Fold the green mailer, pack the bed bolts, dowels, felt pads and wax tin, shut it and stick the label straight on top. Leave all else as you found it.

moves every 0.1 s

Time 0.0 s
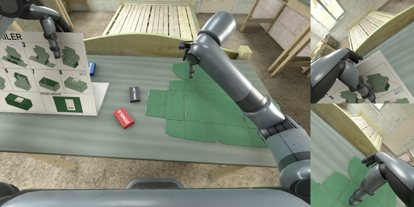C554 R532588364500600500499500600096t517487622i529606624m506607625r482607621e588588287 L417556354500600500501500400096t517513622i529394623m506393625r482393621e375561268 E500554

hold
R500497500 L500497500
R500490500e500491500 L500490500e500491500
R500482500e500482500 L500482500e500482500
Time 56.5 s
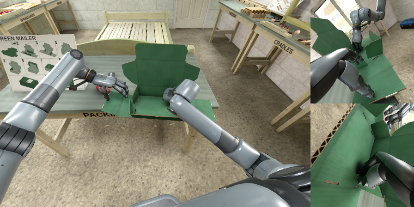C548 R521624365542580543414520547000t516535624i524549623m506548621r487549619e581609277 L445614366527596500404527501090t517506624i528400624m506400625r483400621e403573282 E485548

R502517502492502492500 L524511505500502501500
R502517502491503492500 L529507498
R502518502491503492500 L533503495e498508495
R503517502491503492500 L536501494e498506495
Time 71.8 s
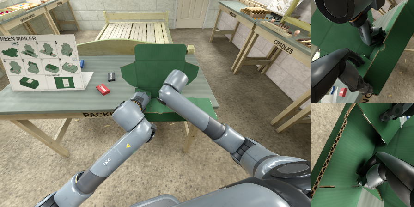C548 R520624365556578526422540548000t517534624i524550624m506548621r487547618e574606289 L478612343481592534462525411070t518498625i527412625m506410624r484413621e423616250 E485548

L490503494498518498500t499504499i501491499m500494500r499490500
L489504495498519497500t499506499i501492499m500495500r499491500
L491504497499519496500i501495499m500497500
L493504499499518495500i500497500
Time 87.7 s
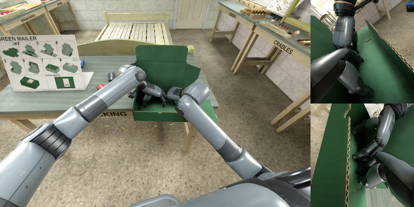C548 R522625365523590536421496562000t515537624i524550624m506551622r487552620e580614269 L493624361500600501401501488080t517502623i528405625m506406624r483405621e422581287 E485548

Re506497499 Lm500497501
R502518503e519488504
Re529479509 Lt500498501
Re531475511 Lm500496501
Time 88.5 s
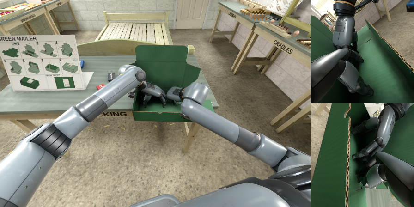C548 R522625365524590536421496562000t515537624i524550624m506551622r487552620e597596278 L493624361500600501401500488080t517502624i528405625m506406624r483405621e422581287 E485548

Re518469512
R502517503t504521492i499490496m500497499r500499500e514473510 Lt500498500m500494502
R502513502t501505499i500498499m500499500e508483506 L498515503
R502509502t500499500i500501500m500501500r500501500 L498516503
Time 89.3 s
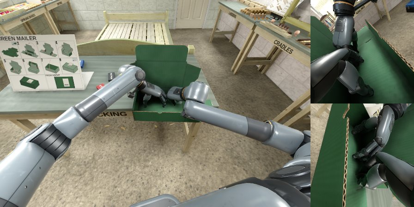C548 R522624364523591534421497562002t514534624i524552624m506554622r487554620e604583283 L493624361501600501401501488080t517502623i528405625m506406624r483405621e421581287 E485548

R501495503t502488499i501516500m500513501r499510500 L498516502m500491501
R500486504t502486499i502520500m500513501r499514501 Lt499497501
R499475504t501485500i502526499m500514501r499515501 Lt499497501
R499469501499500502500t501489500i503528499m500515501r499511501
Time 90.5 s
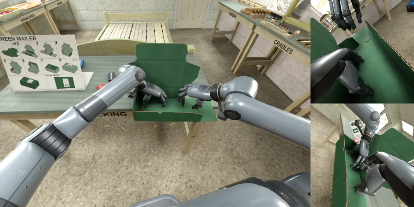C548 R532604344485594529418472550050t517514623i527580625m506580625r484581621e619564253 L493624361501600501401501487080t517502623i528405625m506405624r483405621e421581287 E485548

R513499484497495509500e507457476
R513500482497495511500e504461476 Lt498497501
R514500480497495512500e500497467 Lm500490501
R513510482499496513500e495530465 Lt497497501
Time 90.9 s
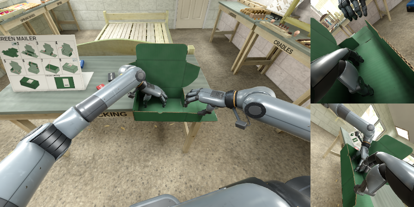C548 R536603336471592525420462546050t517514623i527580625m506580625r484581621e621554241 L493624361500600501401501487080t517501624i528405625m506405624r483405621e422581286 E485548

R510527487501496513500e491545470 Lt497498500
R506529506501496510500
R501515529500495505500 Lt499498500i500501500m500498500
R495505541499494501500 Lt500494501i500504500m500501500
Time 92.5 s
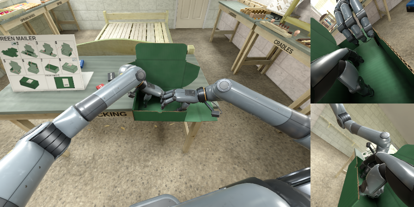C548 R511611340449586507414449509051t515513623i527580625m506580625r484581621e613575271 L493624361500600501401500488080t517503624i528407625m506407624r483405621e421580287 E485548

R496502495499497500500 Lm500498501
Rt503503501
Rt504503501 Lt500497500
Rt505503501i500501500m500501500r500501500
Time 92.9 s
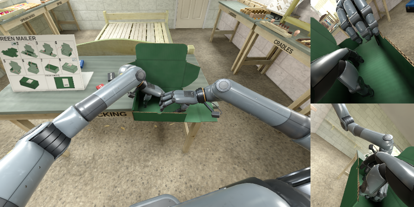C548 R510611339449586505414449506052t514512624i527580625m506580625r484581621e612575271 L493624361500600501401500488080t517504624i528407625m506407624r483405621e421580287 E485548

R509497509499505502500t505497500i501506500m500507500r499506500
R525491521500510503500t505489500i501512500m500512500r499512500 L496515500
R541490522500512503500t504481499i501516500m500516500r499515500 L496515499
R549493511500511503500t502482499i501511500r499511500
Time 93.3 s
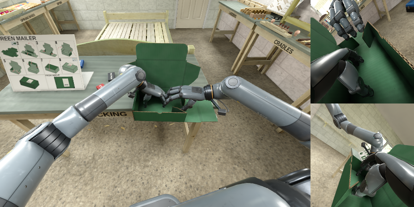C548 R520607344447584511417446515074t519502624i528592625m506592625r483592621e614575265 L493624361500600501401500488080t517503623i528406625m506406624r483405621e421580286 E485548

R551497499500508503500t498492500e507500461
R552499493500506502500t497500500e504503460
R552501491500505502500e501505461
R552501490500505502500e498507464
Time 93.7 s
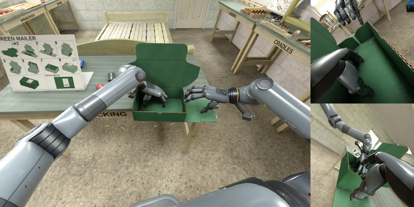C548 R539606342446582517421443523087t517494624i528598625m506598625r483598621e616576248 L493624361500600501401500488080t517503623i528406625m506406624r483405621e421581286 E485548

R552502490500505502500e496507467
R551505489500504503500e495507471
R549513491501504503500e494508478
R548522493501503504500
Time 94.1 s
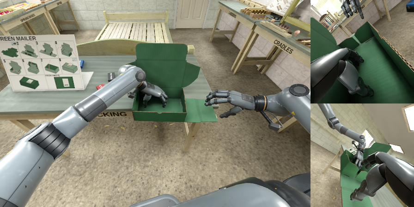C548 R564607337443579523426439528086t517495624i528598625m506598625r483598621e614580236 L493624361500600501401500488080t517503623i528406625m506406624r483405621e421581286 E485548

R545529494501503505500
R543532494502503505500
R541535495502503505500e492515501
R537538496502503505500e493515507
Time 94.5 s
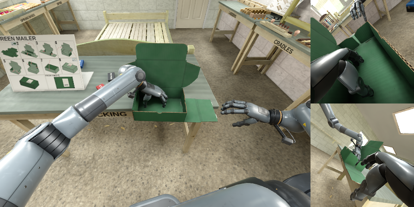C548 R583620333438574528432432529086t517495624i528598625m506598625r483598621e610587233 L493624361500600501401500488080t517503623i528406625m506406624r483405621e421581286 E485548

R525544499502502507500e489520514
R509550503503501508500e485526521
R494552507504499509500e482528526
R484550509504498508500e481526529
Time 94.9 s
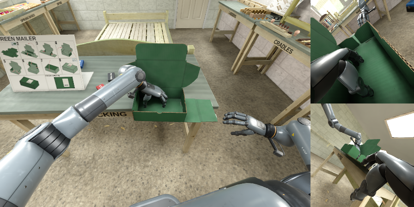C548 R588639333430564533442423526086t517495624i528598625m506598625r483598621e603598242 L493624361500600501401500488080t517503623i528406625m506406624r483405621e421581286 E485548

R472537511502495506500
R459518512500492502500
R466491511500491500500
R488465509500492499500
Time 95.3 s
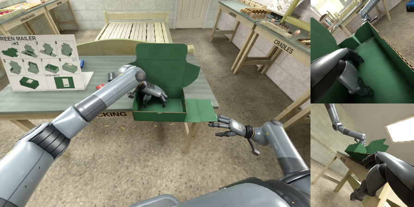C548 R574647337423559527444419518086t517495624i528598625m506598625r483598621e598604249 L493624361500600501401500488080t517503623i528406625m506406624r483405621e421581286 E485548

R499451511499492499500e516484505
R496449516499491500500e515483513
R488451519500491500500e510487517
R481453517500491500500m500501500e507489517
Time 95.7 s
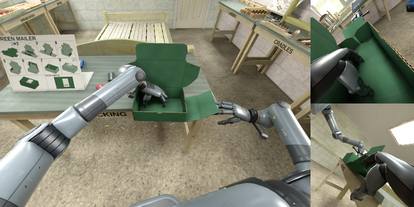C548 R571625342421559516442419511085t517495624i528598625m506597625r483598621e603597254 L493624361500600501401500488080t517503623i528406625m506406624r483405621e421581286 E485548

R475459513499491500500e505491514
R469465511499492501500e503494513
R465471505500494501500
R461477499500495500500m500502500
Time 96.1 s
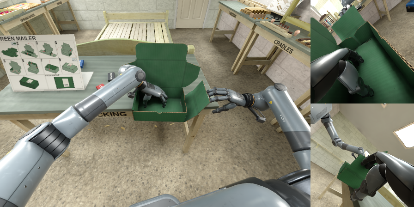C548 R559609346420559507441419504085t517495624i528597625m506598625r483598621e605594259 L493624361500600501401500488081t517503623i528406625m506406624r483405621e421581286 E485548

R460484497500495500500m500501500
R462490500500495499500
R465495503500497498500i500502500m500499500e499498508
R469499504500499496500
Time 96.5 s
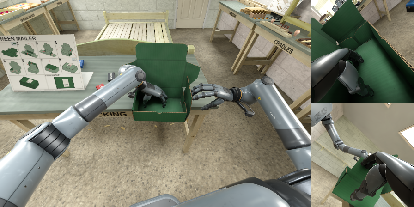C548 R544604344420560502440420500086t517495624i528597625m506598625r483598621e604595261 L493624361500600501401500488080t517503623i528406625m506406624r483405621e421581286 E485548

R472505503500500495500
R474511503500500496500i500499500
R476516503499500496500m500501500
R480519503499500495500
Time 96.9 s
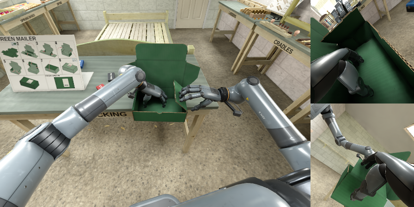C548 R533606345424565501435424500085t517495624i528598625m506597625r483598621e603595263 L493625361500600501401500488081t517503623i528406625m506406624r483405621e421581286 E485548

R485521503
R489522503m500501500
R493517502
R497509502
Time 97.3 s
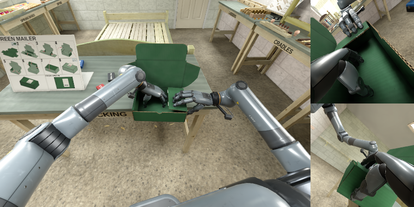C548 R527614345426568501432426500086t517495624i528597625m506598624r483598621e601598264 L493625361500600501401500488081t517503623i528406625m506406624r483405621e421581286 E485548

hold
hold
Rt500501500i500501500m500499500
R499503502500500497500t500505500m500495500r500496500e505495500
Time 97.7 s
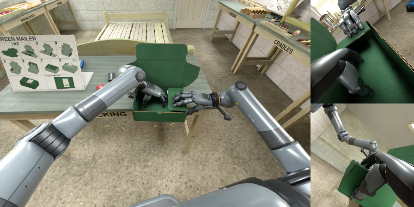C548 R527615345426568501432426500086t517496624i528598625m506599624r483598621e601598264 L493625361500600501401500488081t517503623i528406625m506406624r483405621e421581286 E485548

R498504501500501494500t500505500e507492501
R497505501500501492500t500505500m500500501r500496500e508490502
R497507502499500490500t500505500m500501500r500496500e507489504
R497507502499500490500t500505500r500496500
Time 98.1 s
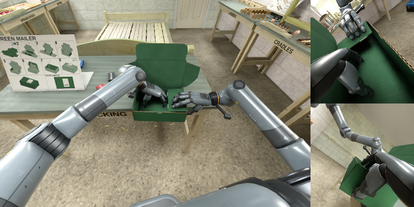C548 R526617345434575501425434501079t517502624i528599625m506597625r483593621e604594265 L493624361500600501401500488081t517503623i528406625m506406624r483405621e421581286 E485548

R498506502500500490500i500498500m500498500r500500499
R499506502500500491500t500505501i500496501r500499500
R499507502499500492500t500506500i500495500m500496500
R499508502498500492500r500498501
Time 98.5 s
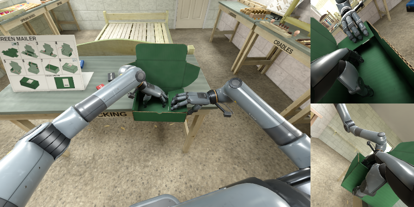C548 R526619345444583502417444500072t517507624i528596625m506595624r483592621e606590267 L493625361500600501401500488081t517503623i528406625m506406624r483405621e421581287 E485548

R499506503499500492500t500504500i500497500m500497500r500498500
R499505502499500493500t500504500i500496500m500496500
R500504502499500493500t500504500i500495500m500496500r500498500
R500505502500500493500r500498500
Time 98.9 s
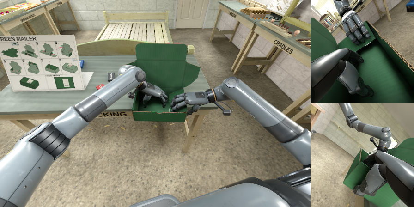C548 R527620345453588501412453501063t517512624i528592625m506591624r484590621e608587268 L493625361500600501401500488081t517503623i528406625m506406624r483405621e421581286 E485548

R500505503500500493500t501504499i500496500m500496500
R501504503499500493500t500504499i500496500
R501504502499500493500t500504500i500496501m500496501r500499500
R501504502500500493500t500504500i500495500m500496500
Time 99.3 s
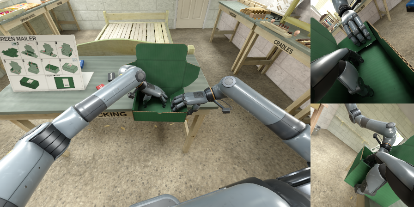C548 R527621344462593501407462501055t517516623i527589625m506588624r484588621e609583270 L493625361500600501401500488081t517503623i528406625m506406624r483405621e421581286 E485548

R501504503500500493500m500496500r500499500
R501504503499500493500t500503500i500496500m500497500r500499500
R501504502499500493500t500503500i500496500m500497500r500499500e503488507
R501503502500500494500t500503500i500496500m500497500r500499500e503490505
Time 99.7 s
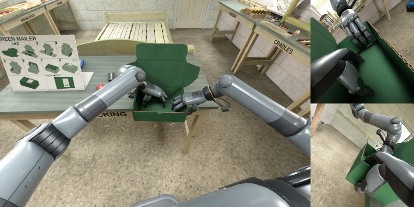C548 R528622345472596500404472501048t517520623i527585625m506584624r484587621e610579273 L493625361500600501401500488081t517503623i528406625m506406624r483405621e421581286 E485548

Rt500503500i500496500m500497500r500499500
Rt500504499i500496500m500496500r500499500
Rt500505499i500495500m500496500r500498500 L500502502500500500500
Rt500506499i500494500m500496500
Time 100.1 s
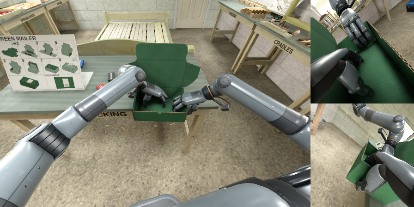C548 R528622344474597501403474501041t517524623i527582625m506581624r484586621e611578273 L493624361500600501401500488080t517502623i528406625m506406624r483405621e421581286 E485548

R500501502t500506499i500494500m500496500r500498500
Rt501508499i500495500m500496500r500498500
Rt501509499i500494500m500496500r500498500
Rt501511498i500494499m500496499r500498500
